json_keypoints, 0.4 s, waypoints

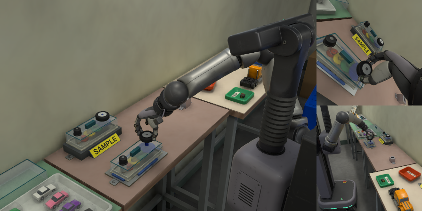R 430 85 88, 0 0 -100, 98 22 0, 42, tips 13 12 105, 20 67 105, 5 67 105, -9 36 47. Base. Camera -283 669 712, 65 -58 -49, -66 -75 1
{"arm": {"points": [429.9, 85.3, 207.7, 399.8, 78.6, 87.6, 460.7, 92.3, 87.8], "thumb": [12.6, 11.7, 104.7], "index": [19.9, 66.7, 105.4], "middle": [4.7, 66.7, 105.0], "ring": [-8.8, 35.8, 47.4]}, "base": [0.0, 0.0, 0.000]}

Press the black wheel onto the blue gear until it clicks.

{"arm": {"points": [430.5, 84.6, 203.0, 407.5, 79.4, 83.0, 453.9, 90.0, 83.1], "thumb": [14.5, 39.2, 97.9], "index": [18.1, 51.1, 102.5], "middle": [4.8, 53.0, 101.2], "ring": [-8.8, 35.5, 48.1]}}
